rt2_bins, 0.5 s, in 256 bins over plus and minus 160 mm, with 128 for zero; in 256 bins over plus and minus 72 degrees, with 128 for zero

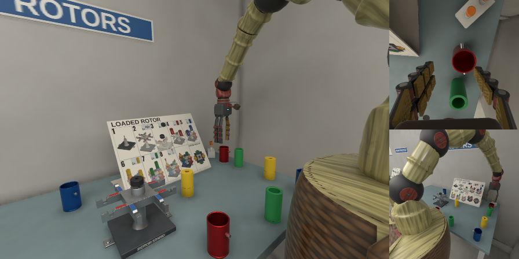R 729 -88 135, 0 0 -100, 43 -90 -1, 70. Base. Camera -45 396 349, 91 -38 -18, -39 -92 -2

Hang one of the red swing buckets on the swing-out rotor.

0 135 117 122 128 128 135 121 128 128 128
